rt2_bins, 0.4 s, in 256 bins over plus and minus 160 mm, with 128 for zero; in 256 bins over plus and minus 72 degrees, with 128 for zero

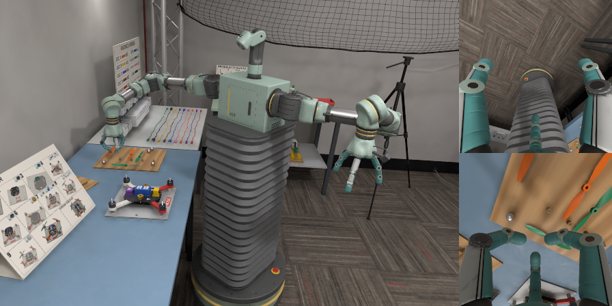R 404 -554 83, 0 0 -100, -65 76 0, 32, tips 0 -25 132, 21 12 133, -21 12 132. L 204 578 304, 0 0 -100, 99 15 0, 142, tips 0 82 147, 71 -41 147, -71 -41 147. Base. Camera 1245 873 810, -71 -57 -41, -65 76 6

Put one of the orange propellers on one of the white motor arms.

0 107 79 119 128 128 127 197 128 128 128 128 128 128 128 128 128 128 128 128 128 128 128 0 128 128 128 128 128 128 128 128 128 128 128 128
